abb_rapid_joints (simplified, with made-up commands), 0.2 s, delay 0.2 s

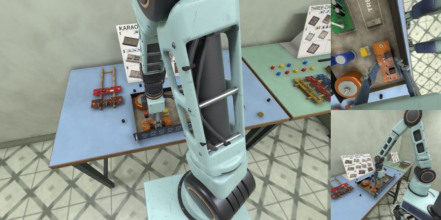R joints -27 22 -15 131 12 31 91, 365 83 44, -4 0 -100, -100 -3 4, 54. Torso joints 318. Base. Camera -8 120 644, 58 -12 -81, -21 -98 0
MoveAbsJ [-27.3,21.7,-15.3,131.0,11.7,30.8,90.8], v10, fine, tool0;
g_MoveTo 54.3;
Set_torso [317.6];
Set_base [0.0,0.0,0.0];

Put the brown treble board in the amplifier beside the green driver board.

MoveAbsJ [-28.7,19.4,-16.3,130.1,10.3,33.8,92.5], v100, fine, tool0;
g_MoveTo 53.6;
Set_base [0.1,0.0,0.0];
